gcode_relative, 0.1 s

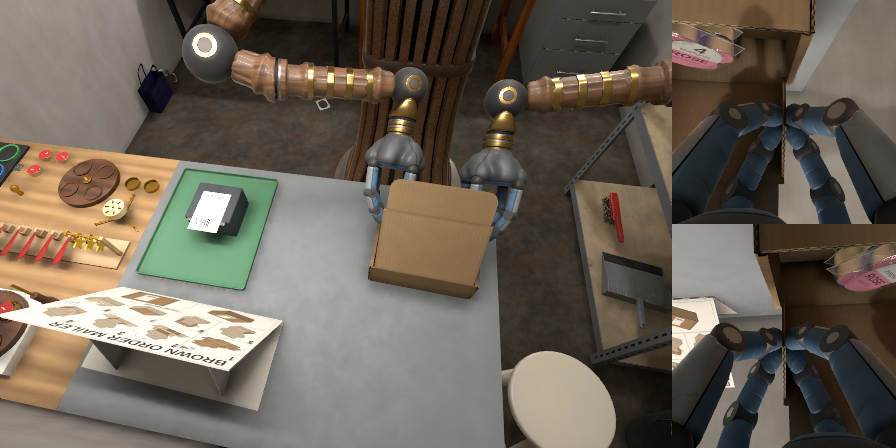R 617 -39 148, 80 -5 -60, 48 64 60, 4, tips 0 -12 178, 12 0 178, 0 12 178, -12 -1 178. L 627 175 146, 80 0 -60, -44 67 -59, 5, tips 0 12 177, 11 -1 178, 0 -12 178, -11 1 178. Base. Camera 1058 -45 862, -49 -12 -86, -18 98 -4

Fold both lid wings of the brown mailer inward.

T1 G91 G1 X-4.0 Y-0.5 Z-7.9 A-0.2 B-4.0 C0.2 S0.0
T2 G91 G1 X-4.9 Y0.2 Z-6.7 A-0.1 B-4.0 C0.0 S0.0
